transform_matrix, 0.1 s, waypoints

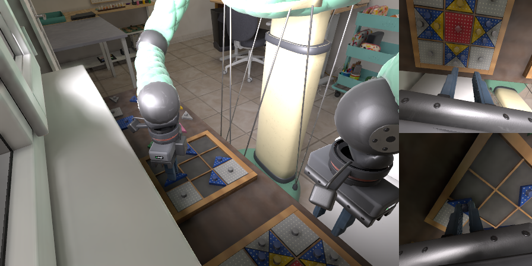R 548 328 57, 0 0 -100, -57 -82 0, 12. L 362 629 132, 0 0 -100, 0 -100 0, 28. Base. Camera 636 751 502, -30 -74 -60, -90 42 -7
right matrix: 0.823 -0.569 0.002 0.548 -0.569 -0.823 0.004 0.328 0.000 -0.004 -1.000 0.057; gripper: 0.012
left matrix: 1.000 0.001 0.000 0.362 0.001 -1.000 -0.004 0.629 0.000 0.004 -1.000 0.132; gripper: 0.028
base: 0.000 0.000 0.000

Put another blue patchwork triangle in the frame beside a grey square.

right matrix: 0.826 -0.564 0.002 0.548 -0.564 -0.826 0.002 0.328 0.000 -0.003 -1.000 0.054; gripper: 0.000
left matrix: 1.000 0.001 0.000 0.361 0.001 -1.000 -0.005 0.629 0.000 0.005 -1.000 0.131
